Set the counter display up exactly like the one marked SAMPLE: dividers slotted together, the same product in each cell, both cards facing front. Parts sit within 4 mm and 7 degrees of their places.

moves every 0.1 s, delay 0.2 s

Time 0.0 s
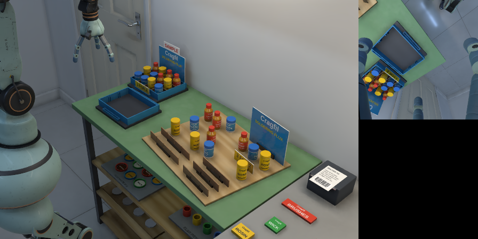C533 R418677648499600499413500550142t500418647i571541647m429541647e359590589

hold
R500496501
R501488501e500490500
R501480501501500500500e500480499
R501477502e500475499
R501482502e501477500
R499490499499500500500e502482501
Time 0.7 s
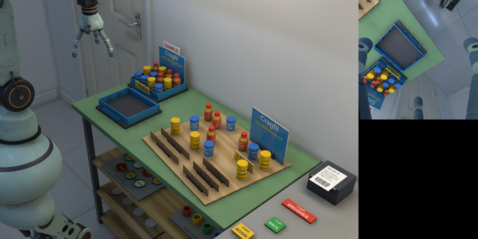C533 R418669648500600501413499550142t500418647i571541647m429541647e359583589

R498498497499500500500e502490501
hold
hold
hold
hold
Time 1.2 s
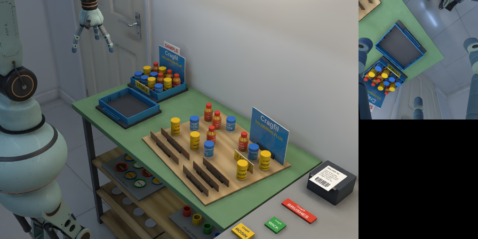C533 R418667648499600499413500550142t500418647i571541647m429541647e360578589

hold
B500498500
B499494500
B498490500
B497487500
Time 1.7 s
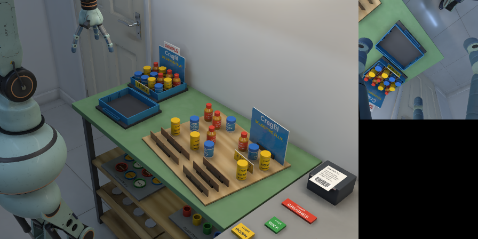C533 R418667647499600499413500550142t500418647i571541647m429541647e360578589

B497483500
B496480500
B496477501
B495474501
B494471500
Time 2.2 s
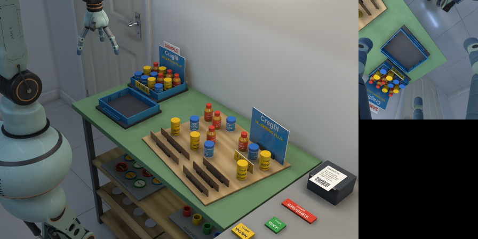C533 R426667641499600500413500550142t500418647i571541647m429541647e368578582

B494468500
B494466501
B493465501
B493464500
B493463500
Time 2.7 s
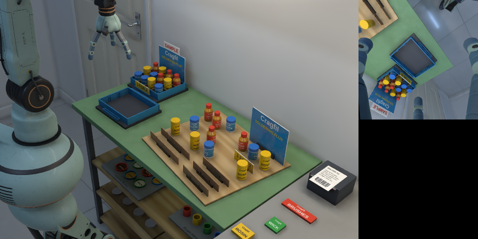C533 R440667629499600500413500550142t500418647i571541647m429541647e382578570

B492462501
B492461501
B493461500
B493462500
B493463501
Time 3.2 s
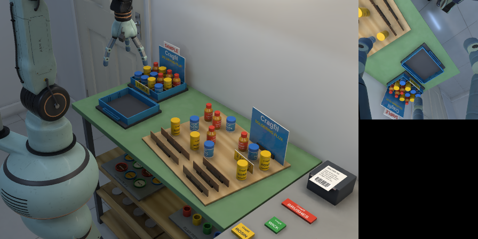C533 R456667615499600500413500550142t500418647i571541647m429541647e398578557

B493465501
B493466500
B494468500
B494470500
R500500501 B495473501
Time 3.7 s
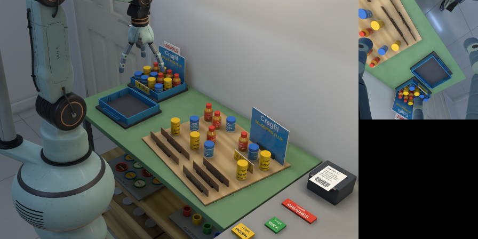C533 R471667602499600500413500550142t500418647i571541647m429541647e413578544

B495476501
B496479500
B497482500
B497485500
B498489500
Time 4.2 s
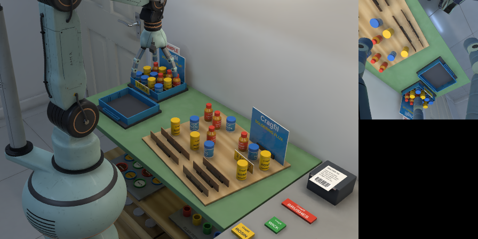C533 R480667594499600500413500549142t500418647i571541647m429541647e422578536

B499493500
B499497500
hold
hold
hold
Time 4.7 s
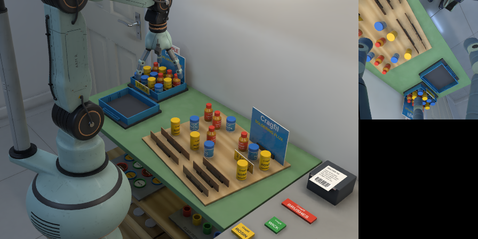C533 R483667592499600500413500549142t500418647i571541647m429541647e425578533

hold
R500508502500507500500t500508500i493496500m507496500
R499517504500514500500t500512500i490494500m510494500
R498521505500517500500t500511500i490495500m510495500
R498521505501517500500t500508499i491495499m509495499
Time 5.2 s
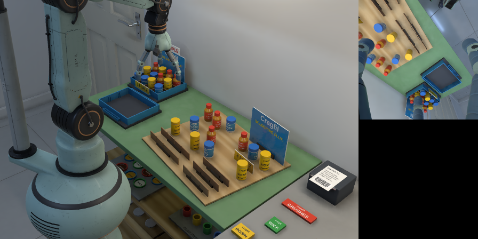C533 R483670593499600500419500558132t500426647i564537647m436537647e426578534

R499521505501517500500t500506500i491495500m509495500
R499521504500518500500t500505500i491494500m509494500
R499520504500518500500t500506500i490494500m510494500
R498521505500517500500t500507500i490494500m510494500
R498521505501517500500t500508500i490494500m510494500
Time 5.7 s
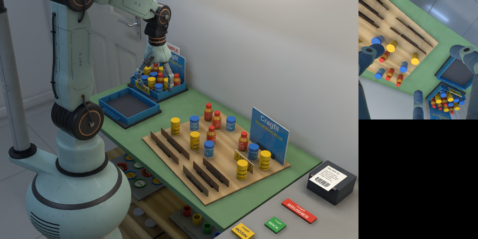C533 R482682595499600500442500582103t500437647i550529647m450529647e430579539

R499520504501518500500t500508500i490494500m510494500
R499520504500518500500t500508500i490494500m510494500
R498521505500517500500t500508500i489494500m511494500
R498521505500517500500t500508500i489494500m511494500
R499520504501517500500t500512500i489494500m511494500
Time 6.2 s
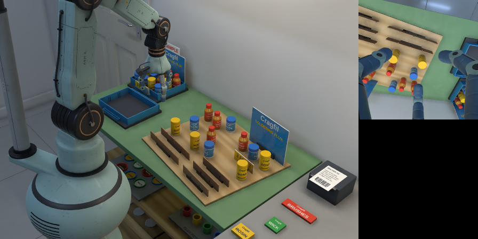C533 R481693598500600500473500596071t500450647i535520647m465520647e435580545

R499521504501518500500t500512500i489494500m511494500
R498521504500518500500t500512500i489494500m511494500
R498520505500517500500t500512500i493496500m507496500
R499520505501517500500t500513500i495497500m505497500
R499521505501517500500t500513500i496498500m504498500
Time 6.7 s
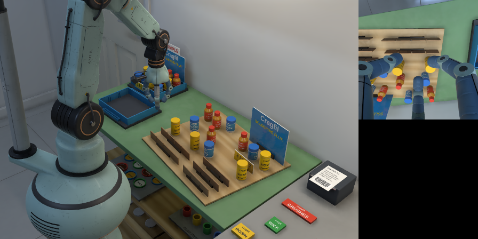C533 R480705600500600500506500600035t500468647i519511647m481511647e440582552

R498521504500517500500t500504499i494496498m506496498
R498521504500518500500t500513494i481489489m519489489
R499521504500518500500t500505498i494497497m506497497
R499521504500517500500t500513495i487493492m513493492
R498520505501517500500t500497503i509506505m491506505
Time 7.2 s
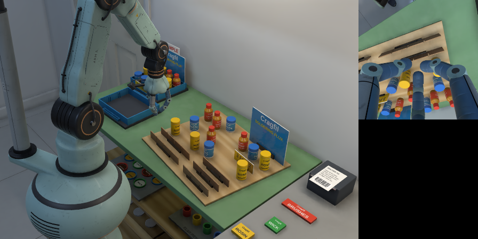C533 R480716603500600500539500592004t500485643i507503642m493503642e446586560

R498520505501518500500t500500501i500500501m500500501
R499521504500517500500t500494504i509506505m491506505
R499521504500517500500
R499521504501518500500
R498521504501518500500
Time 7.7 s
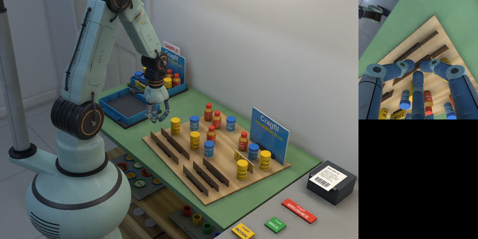C533 R479728605500600500566500575016t500483646i513507646m487507646e451591569

R498520504500517500500
R499521503500514500500
R500520503500511500500
R500512501
R499504500
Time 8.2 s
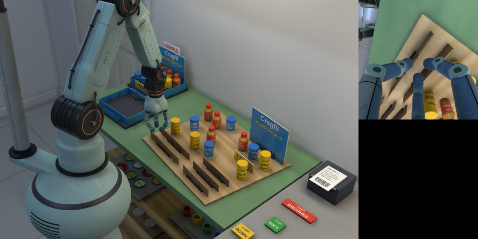C533 R479739607500600500585500552020t500482647i516509647m484509647e456598577

R499500500501500500500
hold
hold
hold
hold
hold
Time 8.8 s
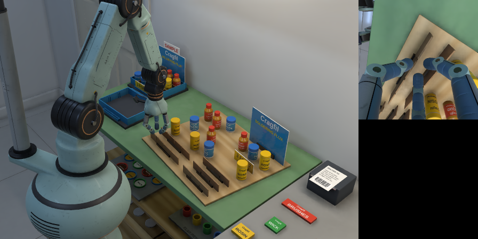C533 R478740607500600500586500551020t500482647i516509647m484509647e457599577

R500501499
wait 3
R504505493
R509511487
R510516486
R509518490
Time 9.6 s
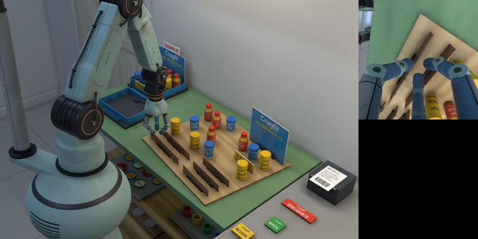C533 R479742605500600500586500551020t500482647i516509647m484509647e459600578

R505517494
R501513498
R500507500
hold
hold
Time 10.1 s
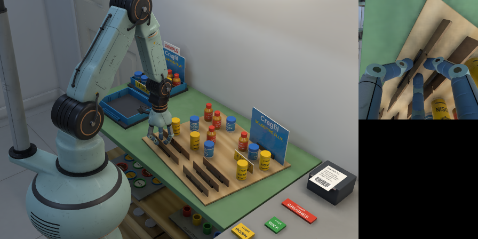C533 R482750601500600500586500551020t500482647i516509647m484509647e464605581

Rt500506500i495497500m505497500
hold
Rt500506500i495497500m506497500
Rt500506499i494497499m506497499
Rt500506500i494497500m506497500
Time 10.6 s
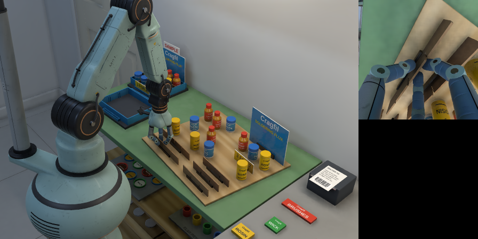C533 R482750601500600500586500551009t500488647i511506647m489506647e464605581

Rt500500499m501499499
Rt500502499i496497499m502498499
Rt500506497i494495496m507495496
Rt500511495i491493493m511493493
Rt500514493i487491490m514491491
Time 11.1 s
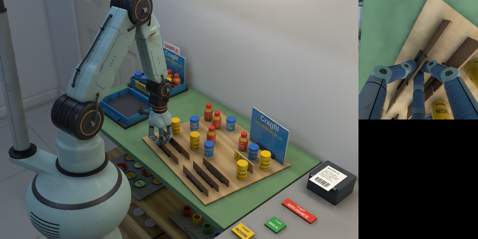C533 R482750601500600500586500551003t500489647i507505648m492505647e464605581

Ri488491491
Rm512491492
Rt500512494i487491491m513491491
R500499500
R500493500
R499486501
R497478507
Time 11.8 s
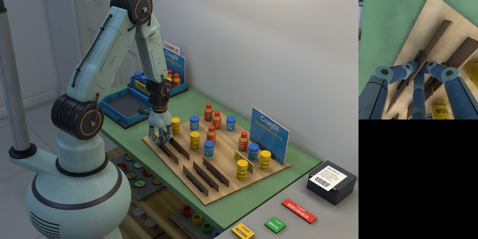C533 R482749601500600500586500551000t500491647i506505646m494505646e464604580

R493473515
R486475528500499500500
R480480540500497500500
R477487547499497500500
R475492549500497500500
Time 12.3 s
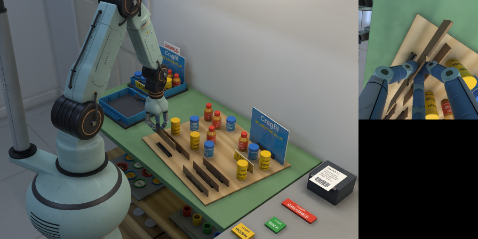C533 R477737613500600500585499553000t500491647i506505646m494505646e454598578

R475495549500497501500
R476497548500497501500
R476499548501497500500
R476500548501497500500
R476500548501497501500
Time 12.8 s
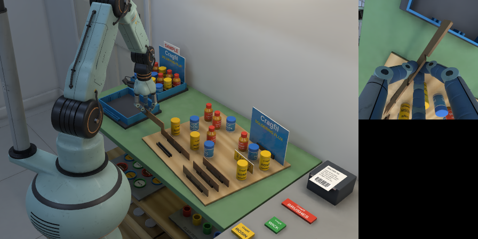C533 R465734640501600499582500558000t500491647i506505646m494505646e446603589

R476501548501497501500
R476501548501497500500
R476501549501497500500
R476502548501496500500
R477504546
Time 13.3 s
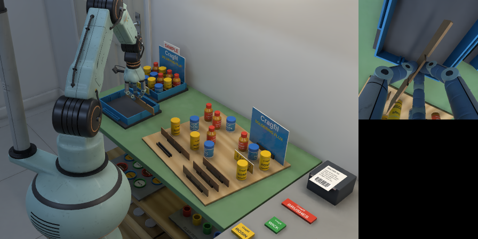C533 R452734667500600500578500562000t500491647i506505646m494505646e439615602

R481508537501498501500
R487511525500498501500
R494507512
hold
R500500500501500500500
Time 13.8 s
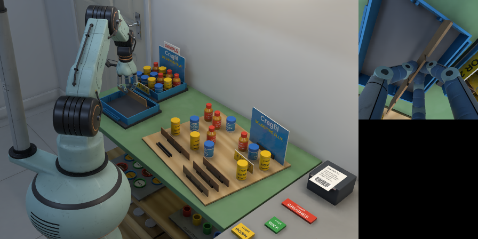C533 R444738684500600499576501565000t500491647i506505646m494505646e435629612

hold
R501501500
R503502500499500501500
R505503501498501503500
R504502501499501504500
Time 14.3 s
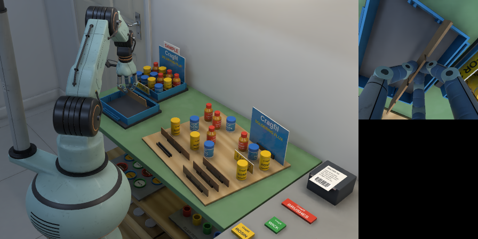C533 R444738684499600499576501565000t500491647i506505646m494505646e436629612

R502502500501500503500
R501503500
R500505500
R500505500
R500504500
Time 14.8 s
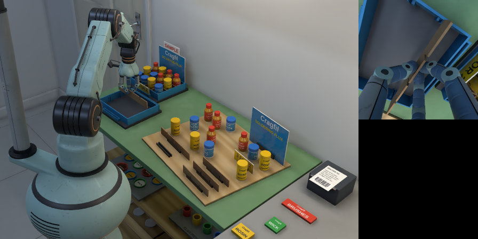C533 R445740684495600499576504565000t500491647i506505646m494505646e437631612

R501503499
R501503498
R501504499
R500505500
R500508500499500499500
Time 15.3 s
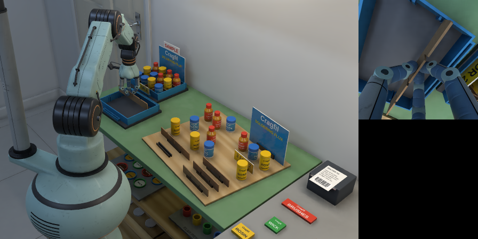C533 R446742684495600499576504565000t500491647i506505646m494505646e438632613

R500510500
R500511501499500499500i488491491m512491492
R500511501499500499500
R500510500499500499500
R500508499
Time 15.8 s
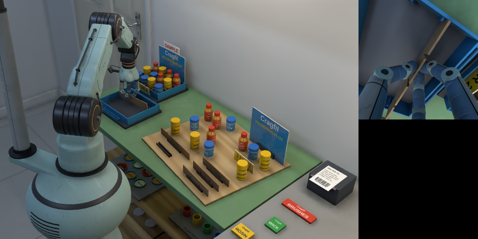C533 R445747685497600497576504565000t500491647i506505646m494505646e437636615

R500508499
R501508500
hold
hold
Ri488492492
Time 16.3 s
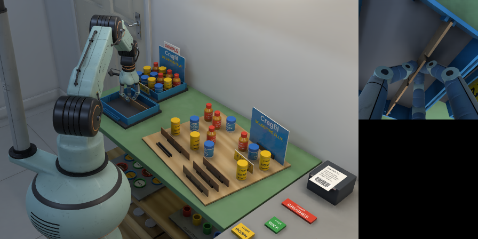C533 R446750684497600497576504565000t500491647i506505646m494505646e437638616

hold
Rt500509495i491494494m509493494
Rt500503498i497498498m503498498
Rt500499500i501500500m499501500
Rt500497500i503501500m497501500
Rt500495500i504502500m496502500
Rt500492499i507503500m493503500
Rt500495499
Rt500498500
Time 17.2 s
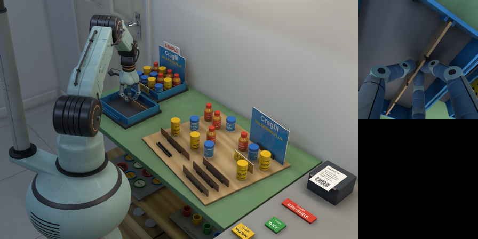C533 R446750684497600497576504565011t500484647i510507646m490507646e437638616

Ri503501500m497501500
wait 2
R500499500
R500498500
R500498500
R500498500
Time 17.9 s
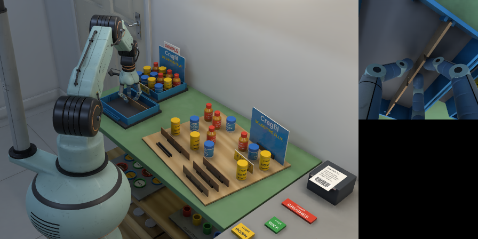C533 R446750684497600497576504565019t500482647i515509646m485509646e437638615

hold
hold
hold
R500494500
R500487499
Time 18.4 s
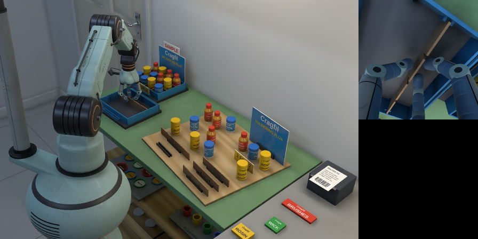C533 R446749684497600497576504565019t500482647i515509646m485509646e437637615

R502479495
R507474489
R515474478500501500500
R522478467500502500500
R525483461500503500500
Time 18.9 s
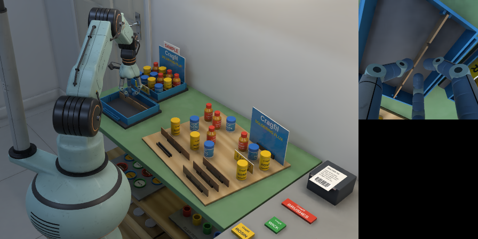C533 R449738679497600498576504564019t500482647i515509646m485509646e439626610

R527489460500503499500
R528494459500503499500
R528496459500503499500
R528498458500503499500
R527499458499503499500
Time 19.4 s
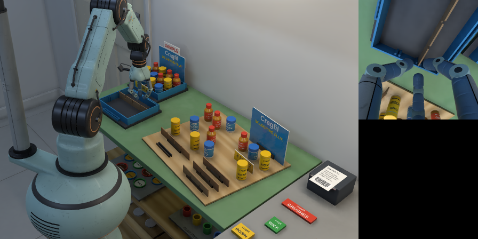C533 R463732657498600499580502560019t500482647i515509646m485509646e445610596

R527500459499503499500
R528501458500503499500
R528501458500503500500
R528501458500503500500
R528503458500503499500
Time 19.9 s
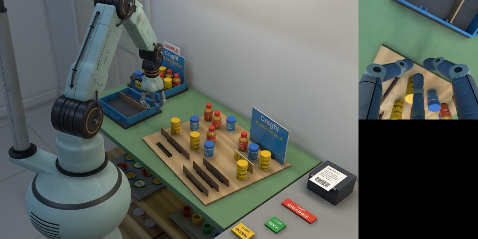C533 R477732633499600500583501555019t500482647i515509646m485509646e452602585

R526505460500503499500
R520507469499503499500
R514509480
R507507490
R502503497
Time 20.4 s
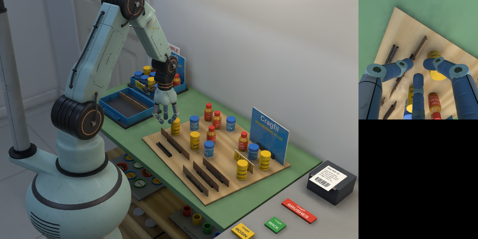C533 R489735615499600500586500551019t500482647i515509646m485509646e459600577

hold
hold
R507502490
R514505480
R516506475
R516506475
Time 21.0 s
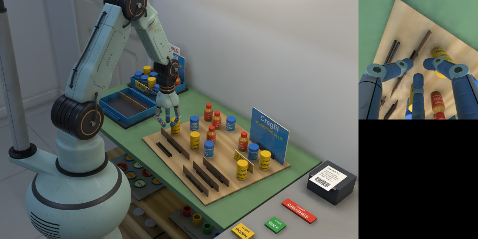C533 R491737611500600500586500551019t500482647i515509646m485509646e462600576

R517506475
R516508476
R511516483
R506524491
R502523497
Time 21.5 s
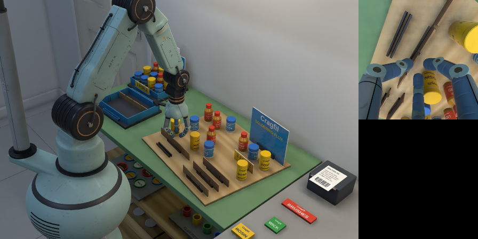C533 R499741598500600500586500551019t500482647i515509646m485509646e469602572

R500517500
R500509500
hold
R500500500
Rt500505500i496498500m503498500
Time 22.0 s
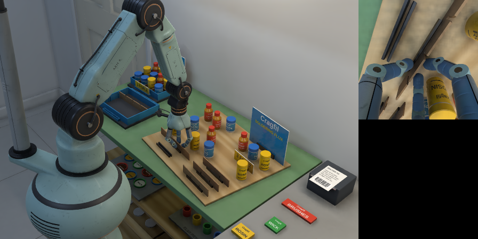C533 R500750596500600500586500551019t500482647i515509646m485509646e473607575

hold
Rt500505500m503498501
Rt500505500i496498500m503498500
Rt500505500i496498500m504498500
Rt500505500i496498500m505497500
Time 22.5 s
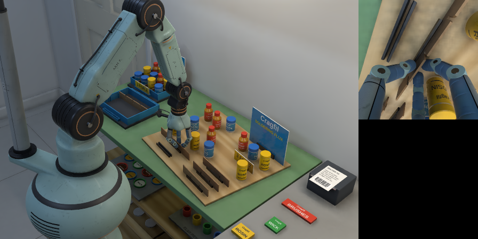C533 R500750596500600500586500551010t500489647i511507646m488507647e473607575

Rt500500499i500499500
Rm505496499
Rm506496499
Rt500506498i495497498m504497498
Rt500511496i490494495m507495495
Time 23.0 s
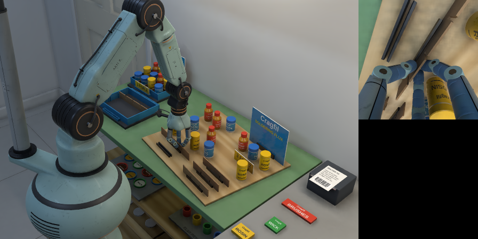C533 R500750596500600500586500551005t500488647i510506647m493505647e473607575

Rt500514494i486492492m511492492
Ri489492492m511491491
R500499500
R500494500i490491493
R500487501i491491494
